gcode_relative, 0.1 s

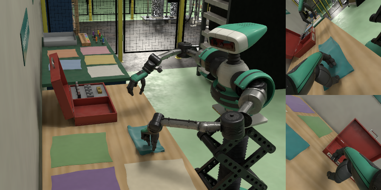R 495 -282 148, 9 0 -100, 98 16 9, 40, tips 15 19 124, 24 74 126, 6 74 125, -10 40 66, -22 39 59. L 514 106 28, 0 0 -100, 2 100 0, 34, tips 15 -22 124, 24 -71 125, 6 -71 125, -10 -41 66, -21 -39 60. Base. Camera 978 1469 951, -26 -87 -41, -96 28 2

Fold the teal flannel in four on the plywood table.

T1 G91 G1 X0.0 Y0.0 Z0.0 A0.0 B0.0 C0.0 S40.3
T2 G91 G1 X0.6 Y0.4 Z-1.5
